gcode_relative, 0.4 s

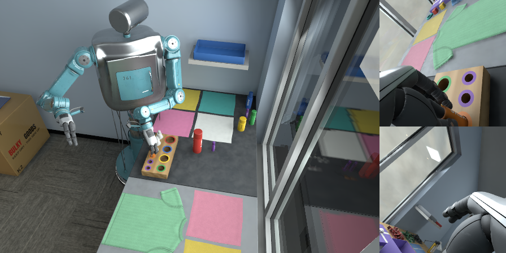R 558 -350 382, 74 7 -67, 67 6 74, 96, tips 15 -12 123, 21 106 124, 4 106 125. L 449 -11 87, 0 1 -100, -98 -22 0, 14, tips 15 -31 124, 21 -61 125, 4 -61 125. Base. Camera 1444 -196 1193, -68 28 -68, 36 93 2

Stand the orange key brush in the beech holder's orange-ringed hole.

T2 G91 G1 X0.0 Y0.0 Z0.0 A0.0 B0.0 C0.0 S15.9
T2 M100 (thumb) -0.8 15.0 4.1
T2 M100 (index) 1.3 -9.7 3.1
T2 M100 (middle) -0.5 -8.4 2.7
